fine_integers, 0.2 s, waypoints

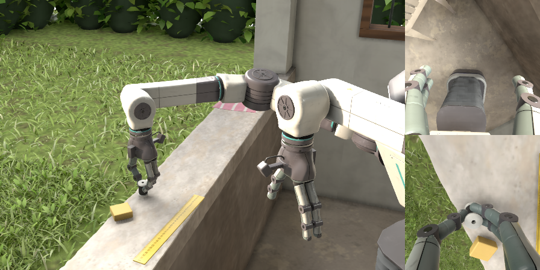R 755 -505 38, 0 0 -100, -47 88 0, 7, tips 0 -15 145, 12 4 146, -12 14 146. L 577 -50 184, 0 0 -100, 0 -100 0, 126, tips 0 75 145, 12 -74 147, -12 -74 147. Camera 1067 630 752, -36 -83 -43, -92 40 0
75457,-50536,3802,7562,-30476,27,686,0,-1489,14509,1151,412,14572,-1152,1402,14648,57719,-4960,18436,-31382,0,-5,12610,0,7514,14545,1151,-7402,14656,-1152,-7403,14656

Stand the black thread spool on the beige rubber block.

75560,-50453,4285,7564,-30473,27,0,0,-818,14275,1151,-20,14420,-1152,745,14398,57722,-4945,18433,-31384,-3,6,12610,0,7514,14545,1152,-7402,14656,-1151,-7403,14656
